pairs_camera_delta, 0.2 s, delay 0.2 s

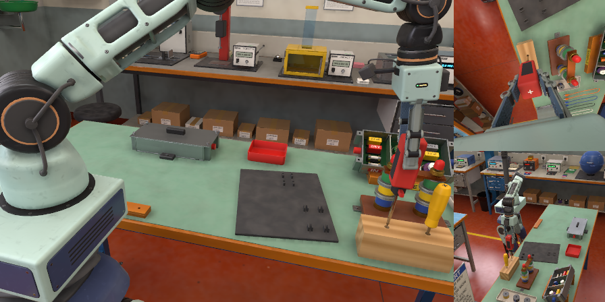R 364 4 675, 14 90 41, 24 -43 87, 41. Base. Camera 555, 3 -89 -45

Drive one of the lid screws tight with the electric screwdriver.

position x=-36 y=-75 z=+7 rotation rx=-0.1 ry=-9.2 rz=-3.2 grip=-12 | base forward=+0 left=+0 turn_left=+0.0
